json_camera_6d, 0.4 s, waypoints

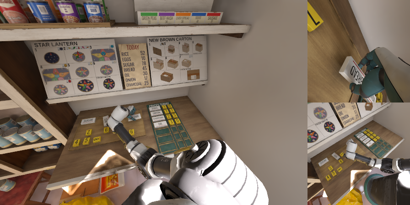R -157 112 808, 44 56 70, -32 -63 71, 24, tips 15 20 124, 15 74 125, 6 44 67, -9 40 59, -21 40 54. Base. Head -45 40. Camera 660, 0 -76 -65
{"arm": {"position": [-0.157, 0.112, 0.808], "rotation": [-0.840, 0.534, 0.096, -0.321, -0.632, 0.705], "gripper": 0.024, "thumb": [0.015, 0.020, 0.124], "index": [0.015, 0.074, 0.125], "middle": [0.006, 0.044, 0.067], "ring": [-0.009, 0.040, 0.059], "little": [-0.021, 0.040, 0.054]}, "base": [0.000, 0.000, 0.000], "head": [-0.785, 0.699]}

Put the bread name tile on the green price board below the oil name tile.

{"arm": {"position": [-0.157, 0.110, 0.800], "rotation": [-0.712, 0.695, -0.097, -0.602, -0.534, 0.594], "gripper": 0.009, "thumb": [0.016, 0.032, 0.122], "index": [0.016, 0.063, 0.123], "middle": [0.006, 0.044, 0.064], "ring": [-0.010, 0.042, 0.057], "little": [-0.021, 0.041, 0.052]}, "base": [0.000, 0.000, 0.000], "head": [-0.784, 0.699]}
